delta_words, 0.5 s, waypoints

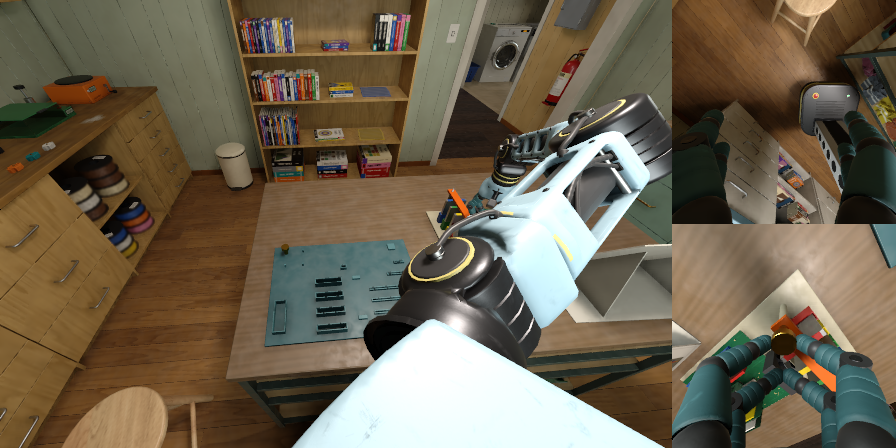R 433 506 555, 4 100 7, -81 0 59, 19, tips 18 -17 130, 19 18 131, -19 5 127, -19 -7 127. L -409 431 -232, 0 100 0, 58 0 82, 112, tips 19 66 131, 19 -66 131, -19 -66 131, -19 66 131. Base. Head -55 44. Camera 661, 0 70 72, 100 0 0

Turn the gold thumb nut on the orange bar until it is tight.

R right 6 near 6 cw 28 open 10t500495500i500505500m500505500r500495500 L right 0 tipaway 0 B500500500
